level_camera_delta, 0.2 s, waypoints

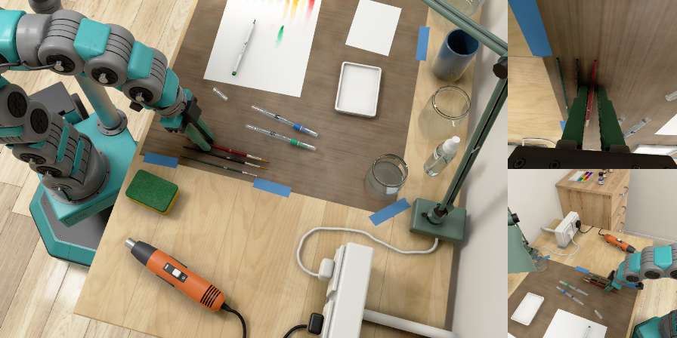R -107 1002 482, 40 91 -13, 30 0 95, 15. Camera 1769, 0 92 38, 100 0 0

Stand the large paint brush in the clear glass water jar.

R501501501500500500485
